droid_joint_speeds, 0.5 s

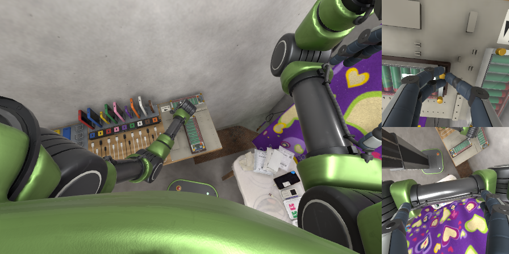R joints -3 76 130 -2 114 2, 271 -207 1622, 0 0 -100, 100 0 0, 126, tips 0 -75 146, 12 74 147, -12 74 147. L joints -17 9 74 -33 -56 -125, 556 133 901, -1 1 -100, 89 45 0, 0, tips 0 8 145, 12 -11 147, -12 -5 145. Torso joints 832. Base. Head 10 66. Camera 94 10 1814, 40 7 -91, 17 -99 0

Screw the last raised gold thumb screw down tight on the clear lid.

[0.00, 0.00, 0.00, 0.00, 0.00, 0.00, 0.00, 0.000, 0.000, 0.000, 0.000, 0.000, 0.000, 0.000, 0.000, 0.000, 0.10, -0.04, 0.06, 0.65, 0.23, -1.06, 1.00, 0.000, 0.000, 0.000, 0.000, 0.000, 0.000, 0.000, 0.000, 0.000, 0.000, 0.000, 0.000, 0.000, 0.00, 0.00]
